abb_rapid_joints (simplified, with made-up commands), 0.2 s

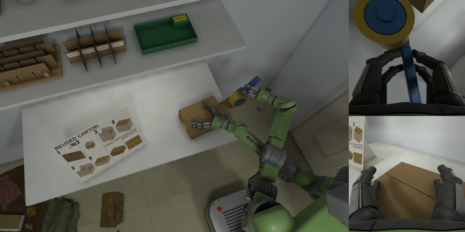R joints -26 0 52 46 46 -29 58, 679 167 130, 73 65 -21, 67 -75 0, 126, tips 19 -74 146, 18 74 146, -18 73 147, -18 -74 147. L joints -46 51 25 17 -38 -88 -38, 715 -142 195, 82 39 -41, 3 69 72, 16, tips 19 15 146, 18 -17 144, -18 -13 144, -18 19 147. Torso joints 658. Base. Camera 197 504 1335, 39 -15 -91, -33 -94 1
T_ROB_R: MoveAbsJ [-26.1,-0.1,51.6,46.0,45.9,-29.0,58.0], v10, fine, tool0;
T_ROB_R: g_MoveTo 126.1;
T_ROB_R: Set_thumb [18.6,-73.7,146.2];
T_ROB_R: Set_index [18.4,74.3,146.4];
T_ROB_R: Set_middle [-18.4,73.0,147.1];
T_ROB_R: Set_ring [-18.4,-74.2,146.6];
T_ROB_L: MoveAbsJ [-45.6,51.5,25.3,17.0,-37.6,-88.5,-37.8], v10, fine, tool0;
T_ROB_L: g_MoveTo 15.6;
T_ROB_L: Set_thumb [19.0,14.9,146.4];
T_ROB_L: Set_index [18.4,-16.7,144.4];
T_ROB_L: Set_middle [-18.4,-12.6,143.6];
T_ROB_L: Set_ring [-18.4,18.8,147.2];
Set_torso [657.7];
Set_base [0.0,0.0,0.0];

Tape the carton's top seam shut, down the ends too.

T_ROB_R: MoveAbsJ [-25.9,0.2,50.7,45.8,47.0,-29.8,57.3], v50, fine, tool0;
T_ROB_R: Set_thumb [18.9,-74.2,146.0];
T_ROB_R: Set_middle [-18.4,77.0,145.1];
T_ROB_R: Set_ring [-18.4,-77.8,145.0];
T_ROB_L: MoveAbsJ [-45.5,51.6,24.9,17.7,-37.9,-89.0,-34.5], v20, fine, tool0;
T_ROB_L: g_MoveTo 0.6;
T_ROB_L: Set_thumb [17.9,-8.7,134.0];
T_ROB_L: Set_index [18.4,18.6,125.4];
T_ROB_L: Set_middle [-18.4,14.8,129.7];
T_ROB_L: Set_ring [-18.4,-18.3,126.8];
Set_base [-0.1,0.0,0.0];
